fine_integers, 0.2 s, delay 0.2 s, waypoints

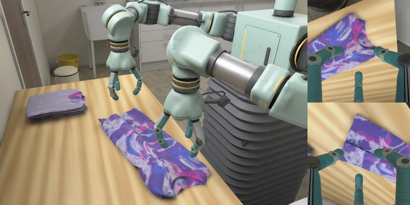R 558 -117 130, 0 -1 -100, -19 98 -1, 67, tips 0 -41 147, 36 21 146, -36 21 147. L 493 213 129, -1 0 -100, -19 98 0, 67, tips 0 41 146, 36 -21 147, -36 -21 146. Base. Camera 731 632 509, -31 -82 -49, -93 36 0
55819,-11712,13049,2947,-31276,126,6708,0,-4118,14671,3626,2106,14648,-3573,2113,14664,49325,21261,12950,3036,-31184,-57,6664,0,4094,14648,3608,-2094,14653,-3569,-2081,14639,0,0,0

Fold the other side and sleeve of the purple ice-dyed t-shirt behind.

56733,-11491,12603,5671,-30917,58,5738,0,-3668,14671,3276,1856,14648,-3223,1813,14664,50281,21225,12492,305,-31321,-60,5723,0,3644,14648,3258,-1844,14653,-3219,-1881,14639,1,0,0
